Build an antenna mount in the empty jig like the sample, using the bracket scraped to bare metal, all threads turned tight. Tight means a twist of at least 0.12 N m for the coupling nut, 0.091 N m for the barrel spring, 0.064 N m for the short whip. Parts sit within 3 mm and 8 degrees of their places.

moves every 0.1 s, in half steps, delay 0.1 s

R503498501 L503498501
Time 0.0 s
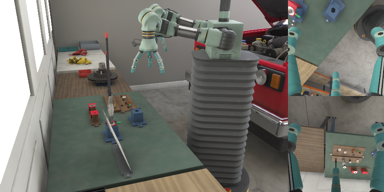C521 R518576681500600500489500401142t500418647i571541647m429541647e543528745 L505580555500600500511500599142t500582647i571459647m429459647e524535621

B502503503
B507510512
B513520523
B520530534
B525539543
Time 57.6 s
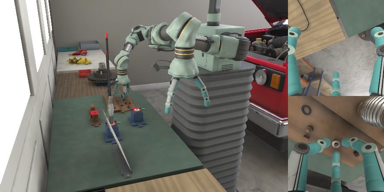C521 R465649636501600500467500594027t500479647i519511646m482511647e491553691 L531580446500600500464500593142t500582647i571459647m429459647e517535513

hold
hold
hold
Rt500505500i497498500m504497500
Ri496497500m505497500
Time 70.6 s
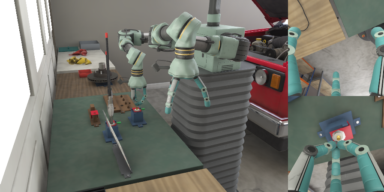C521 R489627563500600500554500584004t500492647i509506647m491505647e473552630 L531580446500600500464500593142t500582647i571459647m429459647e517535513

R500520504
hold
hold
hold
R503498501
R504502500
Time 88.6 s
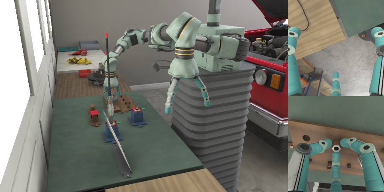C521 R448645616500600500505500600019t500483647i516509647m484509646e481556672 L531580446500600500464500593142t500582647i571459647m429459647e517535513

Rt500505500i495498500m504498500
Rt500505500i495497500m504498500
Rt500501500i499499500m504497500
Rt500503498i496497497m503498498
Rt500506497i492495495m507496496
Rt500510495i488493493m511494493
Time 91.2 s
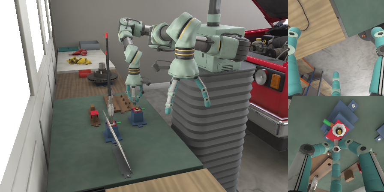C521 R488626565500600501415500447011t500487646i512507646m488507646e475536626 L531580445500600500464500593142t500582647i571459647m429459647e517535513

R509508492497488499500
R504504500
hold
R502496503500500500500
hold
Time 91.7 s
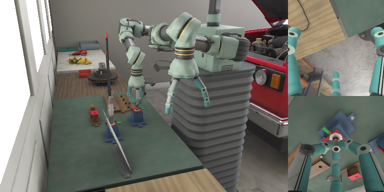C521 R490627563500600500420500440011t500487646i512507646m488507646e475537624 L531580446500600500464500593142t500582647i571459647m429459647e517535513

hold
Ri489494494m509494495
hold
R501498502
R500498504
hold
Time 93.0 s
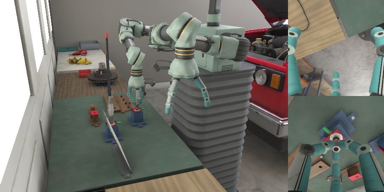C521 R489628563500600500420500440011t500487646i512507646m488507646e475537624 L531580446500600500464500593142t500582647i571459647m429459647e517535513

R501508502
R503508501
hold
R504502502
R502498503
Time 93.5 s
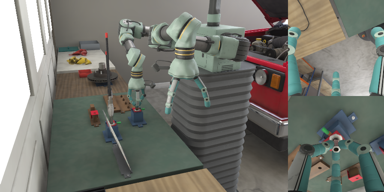C521 R489630563499600500420500440011t500487646i512507646m488507646e475538623 L531580446500600500464500593142t500582647i571459647m429459647e517535513

hold
hold
hold
hold
hold
R504498502500548500500t500510495i487492493m512492493
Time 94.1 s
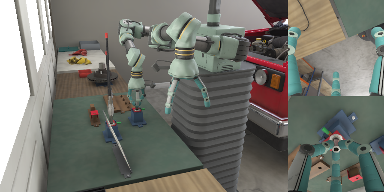C521 R489630563499600500420500440011t500487646i512507646m488507646e475538624 L531580446500600500464500593142t500582647i571459647m429459647e517535513

R504498502500598500500t500515492i481489488m518489489
R501498502500630500500t500516491m518489488
R501498502500636500500
R501498502500638500500m518489488
R502498503500638500500
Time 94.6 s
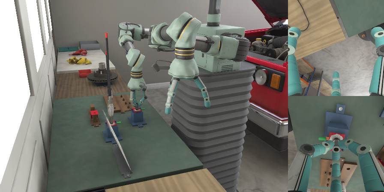C521 R489630563500600501404500528010t500488646i511507646m488507646e474544626 L531580446500600500464500593142t500582647i571459647m429459647e517535513

R502498503500638500500
R504498502500636500500
R504498502501636502500
R504498502501638502500
R502498503500638500500
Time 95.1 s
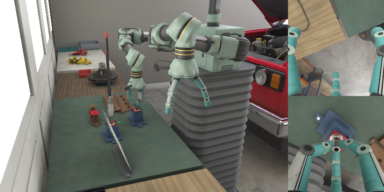C521 R489630563500600501481500598010t500488646i512507646m488507646e474551628 L531580446500600500464500593142t500582647i571459647m429459647e517535513

R502498503500638500500
R504498502500636500500
R504498502500636500500
R504498502500638500500
R503498501500638500500i480489487m518488488e505548504
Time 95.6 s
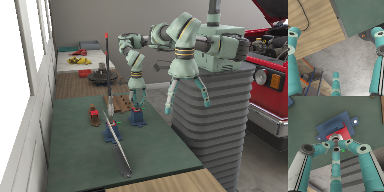C521 R489630563500600500579500562010t500488646i512507646m488507646e474561631 L531580446500600500464500593142t500582647i571459647m429459647e517535513

R503498501500638500500
R503498501500638500500
R504498502500638500500
R503498501500636500500
R503498501500636500500
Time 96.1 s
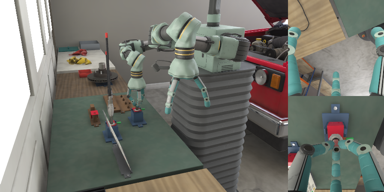C521 R489630563500600499590500457010t500488646i511507646m488507646e475571632 L531580446500600500464500593142t500582647i571459647m429459647e517535513

R503498501502636499500
R503498501500638500500
R501498502500638500500
R501498502500638500500e518552495
R501498502500628500500
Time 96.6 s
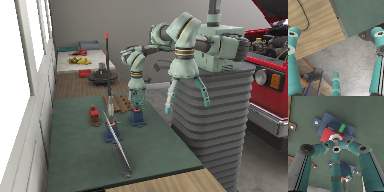C521 R489630563500600500503500400010t500488646i511507646m488507646e478582632 L531580446500600500464500593142t500582647i571459647m429459647e517535513

R503498501500588500500
R503498501500542500500
hold
hold
hold
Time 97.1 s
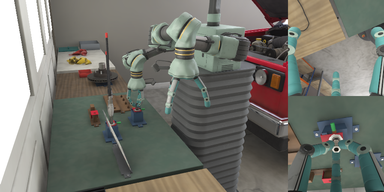C521 R489630563500600500464500407010t500488646i511507646m488507646e480586631 L531580446500600500464500593142t500582647i571459647m429459647e517535513

R504498502500496500500t500508496i489494494m510494494
R504498502500490500500t500499500i499500500m501500500
R503498501500478500500t500498500i501501500m499501500
R501498502500460500500t500497500i503501500m498501500
R501498502500426500500t500497500i503501500m497502500
R501496502500392500500i503501500
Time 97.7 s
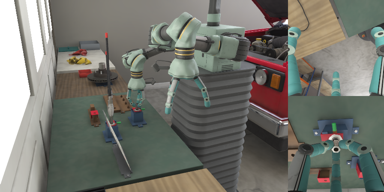C521 R489630563500600500477500403015t500485646i513508647m486508646e480585631 L531580446500600500464500593142t500582647i571459647m429459647e517535513

R501494502500372500500t500498500
R501494502498366501500
R501496502499364498500m501500500
R501496502500364500500t500499500m500499500
R501496502500364500500i501501500m499500500
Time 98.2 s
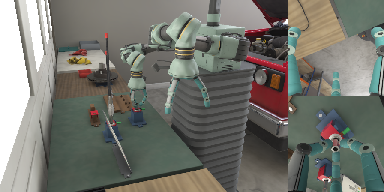C521 R489630563500600500567500426020t500483646i516509647m484510646e476575632 L531580446500600500464500593142t500582647i571459647m429459647e517535513

R501496502500364500500t500498500m499500500
R501496502500366500500
R501496502500366500500
R503496501500364500500
R503498501500364500500
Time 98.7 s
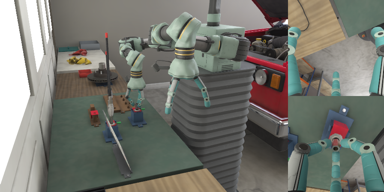C521 R489630563500600500597500525022t500481646i516510647m483510647e474564631 L531580446500600500464500593142t500582647i571459647m429459647e517535513

R501498502499364498500e497466492
R501498502499364498500
R502498503500364500500
R502496503500364500500
R504496502500364500500
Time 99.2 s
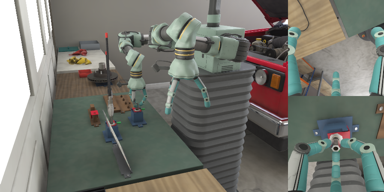C521 R489630563500600500512500599023t500480646i517510647m483510647e474553629 L531580446500600500464500593142t500582647i571459647m429459647e517535513

R503498501500364500500
R501498502500364500500
R501498502500364500500
R501496502499364498500
R503496501499364498500
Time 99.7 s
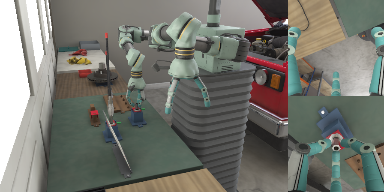C521 R489630563500600501424499565023t500480646i517510647m483510647e474546627 L531580446500600500464500593142t500582647i571459647m429459647e517535513

R501496502500364500500
R501498502500364500500
R501498502500364500500
R503498501500364500500
R504498502500364500500
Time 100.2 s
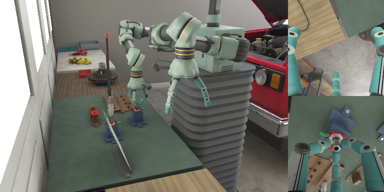C521 R489630563500600500407500463023t500480646i517510647m483510647e475539624 L531580446500600500464500593142t500582647i571459647m429459647e517535513

R502498503500372500500
R501498502500412500500
R501498502500458500500
hold
hold
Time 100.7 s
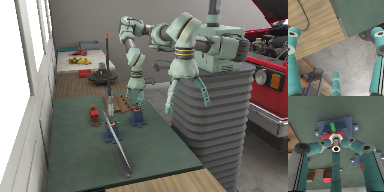C521 R489630563499600500464500407023t500480646i517510647m483510647e476535622 L531580446500600500464500593142t500582647i571459647m429459647e517535513

hold
R501496502500504500500t500504500i496497500m504498500
R501498502500510500500
R504498502500522500500t500504500i496497500m504498500
R504498502500540500500t500504500i495497500m504497500
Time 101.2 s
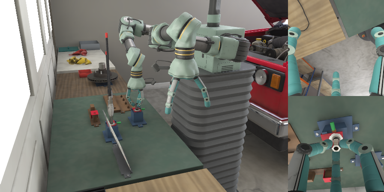C521 R489630563500600500459500409015t500484646i513508647m486508647e476535622 L531580446500600500464500593142t500582647i571459647m429459647e517535513

R504498502500574500500t500504501i495497500m504497500
R501498502500606500500t500499500i498499499m501499499
R501498502500628500500t500505497i491495495m509495495
R502500503500636500500t500512493i484491489m516490489
R502498503498636501500t500516491i479489486m520488486
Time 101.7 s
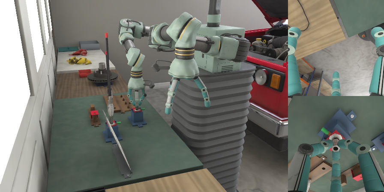C521 R489630563500600501405500467012t500486646i512506647m488507646e475539624 L531580446500600500464500593142t500582647i571459647m429459647e517535513

R502498503498636501500m519488487
R501496502500636500500i480490487e494538513
R503496501500636500500
R503496501500636500500
R504498502500636500500
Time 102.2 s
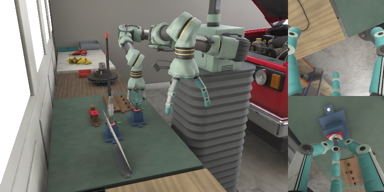C521 R489630563500600500427500569010t500487646i511506646m488507646e474547627 L531580446500600500464500593142t500582647i571459647m429459647e517535513

R502498503500636500500
R502498503500636500500
R503498501500636500500
R503498501500636500500
R503496501500636500500
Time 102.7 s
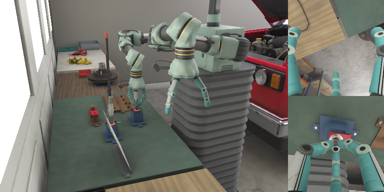C521 R489630563500600500516500599010t500487645i511506646m488507646e474553630 L531580446500600500464500593142t500582647i571459647m429459647e517535513

R502496503500636500500
R502496503500636500500
R503498501502636499500
R503498501502636499500
R503498501500636500500
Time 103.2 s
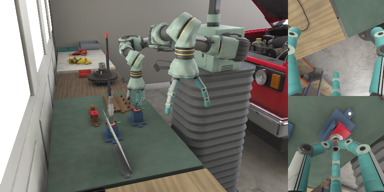C521 R489630563501600500595499531010t500487645i511506646m488507646e474562632 L531580446500600500464500593142t500582647i571459647m429459647e517535513

R503498501500636500500
R504498502500636500500
R501496502500636500500e512552497
R503496501500636500500
R503496501500636500500
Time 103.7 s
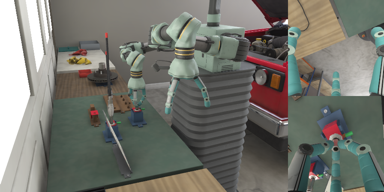C521 R489630563500600499571499430010t500487646i511506646m488507646e476573632 L531580446500600500464500593142t500582647i571459647m429459647e517535513

R501498502500636500500
R502498503500636500500
R501498502500628500500
R503498501500588500500
R503496501500542500500
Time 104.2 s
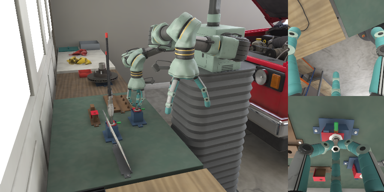C521 R489630563500600499469499405010t500487645i511506646m488507646e480585631 L531580446500600500464500593142t500582647i571459647m429459647e517535513

hold
hold
hold
hold
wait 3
R504494502500496500500t500507497i490495495m510494495
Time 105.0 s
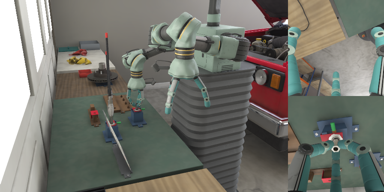C521 R489630563500600500465499406010t500487646i511506646m488507646e480585631 L531580446500600500464500593142t500582647i571459647m429459647e517535513

R504496502500490500500t500501500i499500500m501500500
R501496502500478500500t500498500i501501500m499501500
R501496502500462500500t500497500i502501500m498501500
R501496502500428500500t500497499i503501499m498501499
R501498502500394500500
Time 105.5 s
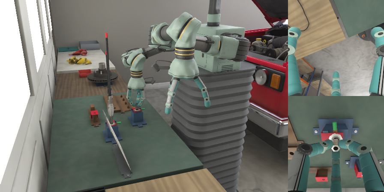C521 R489630563500600500489500401016t500483646i513508647m486508646e479583632 L531580446500600500464500593142t500582647i571459647m429459647e517535513

R501498502500372500500t500500499
R501498502500366500500t500501500
R501496502500364500500
R501496502500364500500t500500501i501501500m499501500
R502496503500364500500t500498501
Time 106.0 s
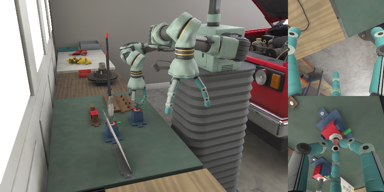C521 R489629563500600500581500442018t500483646i515508646m485509646e476572632 L531580446500600500464500593142t500582647i571459647m429459647e517535513

R502498503500364500500i502501501
R503498501500364500500m499501501
R503498501500364500500t500499500
R503496501500364500500i500501500
R501496502500364500500
